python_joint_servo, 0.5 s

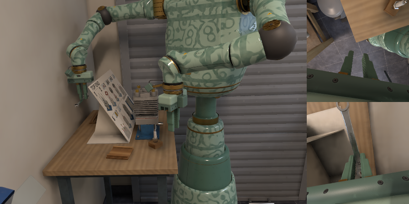R joints 90 59 -124 89 -108 65 146, 429 -402 182, -1 -1 -100, 74 -68 0, 14. L joints 63 35 -95 109 88 -94 -150, 351 127 161, 0 0 -100, -97 -24 0, 22. Torso joints 496. Base. Camera 873 638 485, -62 -72 -31, -75 66 -4
right.servo_j([1.574, 1.029, -2.156, 1.558, -1.892, 1.139, 2.542])
right.gripper.move(0.014)
left.servo_j([1.094, 0.605, -1.652, 1.895, 1.538, -1.634, -2.615])
left.gripper.move(0.022)
torso.move(0.496)
base.move(0.000, 0.000, 0.000)

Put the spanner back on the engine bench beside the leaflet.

right.servo_j([1.257, 0.860, -2.079, 1.245, -1.805, 0.903, 2.523])
right.gripper.move(0.000)
